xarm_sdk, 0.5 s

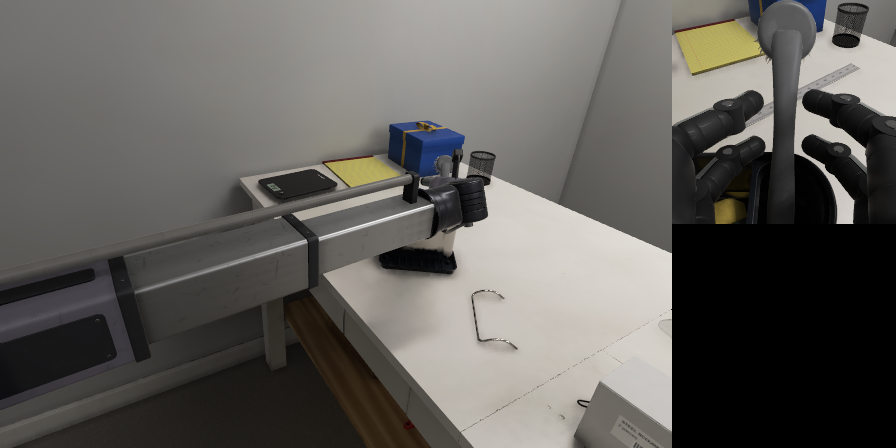R 289 -1002 1019, 77 -55 -32, -58 -81 1, 26, tips 19 -21 146, 18 21 147, -18 21 147, -18 -22 146. Camera -348 -359 1394, 77 -43 -48, -48 -88 2
arm.set_servo_cartesian([289.4, -1001.7, 1019.0, 178.0, -71.1, -33.8])
arm.set_gripper_position(173)
arm.move_thumb(18.7, -21.0, 146.3)
arm.move_index(18.4, 20.7, 146.5)
arm.move_middle(-18.4, 20.7, 146.5)
arm.move_ring(-18.4, -22.5, 146.4)

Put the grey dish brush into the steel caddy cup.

arm.set_servo_cartesian([285.7, -1000.0, 1019.8, 178.0, -71.0, -33.8])
arm.set_gripper_position(269)
arm.move_thumb(18.7, -28.0, 146.3)
arm.move_index(18.4, 27.2, 146.5)
arm.move_middle(-18.4, 26.9, 146.5)
arm.move_ring(-18.4, -27.3, 146.4)
